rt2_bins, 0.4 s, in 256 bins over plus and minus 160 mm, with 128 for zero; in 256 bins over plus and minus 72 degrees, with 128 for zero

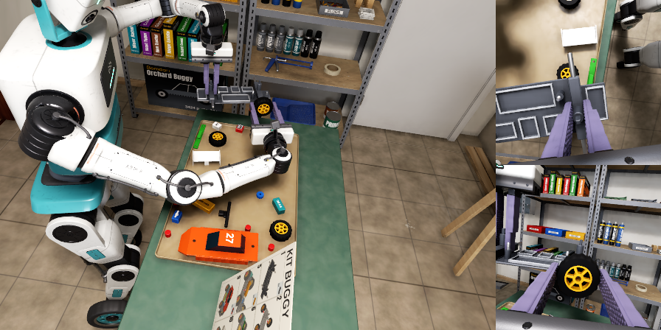R 598 83 205, 0 100 0, 100 0 0, 66. L 428 175 214, 0 0 -100, -100 0 0, 17. Base. Camera 334 -836 901, 17 67 -72, 98 -15 9

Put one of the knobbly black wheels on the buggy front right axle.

0 128 146 128 128 128 128 94 128 128 128 128 128 128 255 128 128 128
